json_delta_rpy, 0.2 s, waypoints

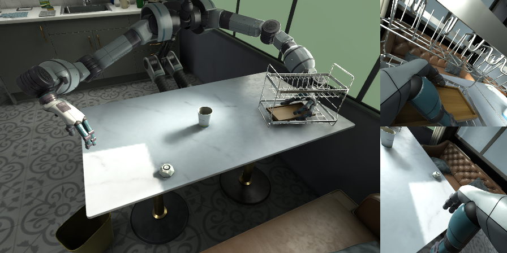R 603 -865 857, 0 0 -100, 94 34 0, 98, tips 21 -1 153, 30 117 155, 6 117 155. L 968 75 802, -34 -84 -41, -91 41 -8, 99, tips 23 4 154, 30 -105 156, 5 -125 154. Camera 1385 -940 1436, -61 49 -62, 62 78 1

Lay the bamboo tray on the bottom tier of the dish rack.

{"right": {"position": {"x": 0.2, "y": 0.1, "z": -0.2}, "thumb": {"thumb_x": 0.1, "thumb_y": 0.1, "thumb_z": 0.0}, "index": {"index_x": 0.0, "index_y": 0.2, "index_z": 0.0}, "middle": {"middle_x": 0.0, "middle_y": 0.2, "middle_z": 0.0}}, "left": {"position": {"x": 0.3, "y": -0.9, "z": -4.6}, "rotation": {"roll": -0.6, "pitch": -1.5, "yaw": -0.6}, "grip": 0.70, "thumb": {"thumb_x": 0.4, "thumb_y": -10.8, "thumb_z": 1.1}, "index": {"index_x": 0.1, "index_y": -0.4, "index_z": 0.3}, "middle": {"middle_x": 1.7, "middle_y": 11.6, "middle_z": 0.1}}}
